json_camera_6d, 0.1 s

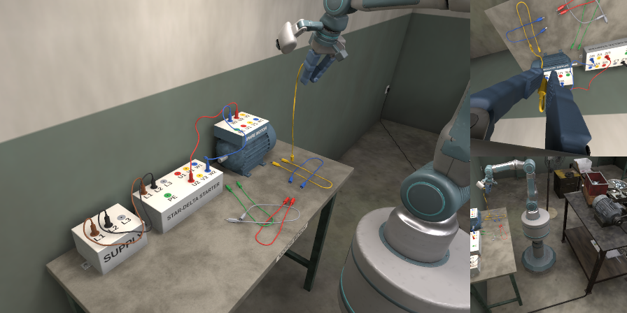R 222 -242 995, -22 64 73, -92 10 -37, 11. Base. Camera 731, 4 -86 -52
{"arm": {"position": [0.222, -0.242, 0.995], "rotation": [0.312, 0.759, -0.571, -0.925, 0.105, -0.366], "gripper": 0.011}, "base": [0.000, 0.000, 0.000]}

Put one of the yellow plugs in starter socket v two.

{"arm": {"position": [0.202, -0.198, 0.987], "rotation": [0.313, 0.761, -0.568, -0.925, 0.108, -0.365], "gripper": 0.000}, "base": [0.000, 0.000, 0.000]}
